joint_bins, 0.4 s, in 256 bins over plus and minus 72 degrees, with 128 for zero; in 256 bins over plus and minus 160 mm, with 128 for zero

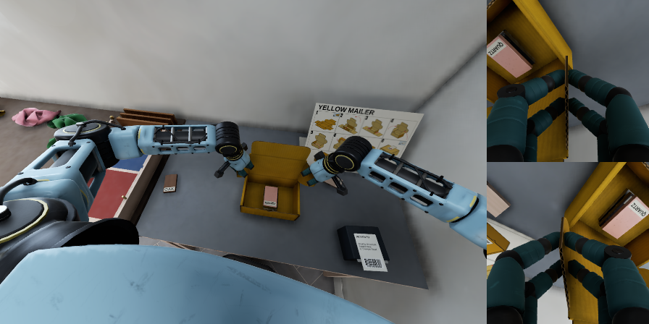R joints 62 45 -84 104 62 -68 -71, 480 -130 982, 19 16 -97, -67 75 -1, 0, tips 19 -11 129, 19 2 129, -19 5 130, -19 -7 130. L joints 58 45 -83 112 54 -74 -48, 447 123 982, 22 -10 -97, 44 90 1, 0, tips 19 5 130, 19 -8 129, -19 -7 131, -19 5 130. Torso joints 861. Base. Camera 122 20 1548, 52 15 -84, 28 -96 0

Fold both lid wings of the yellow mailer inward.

123 123 129 135 109 119 177 0 128 127 129 128 129 129 128 128 128 128 128 128 125 119 127 129 114 116 173 1 128 129 129 128 128 128 128 128 127 128 128 128 128 128 128 128
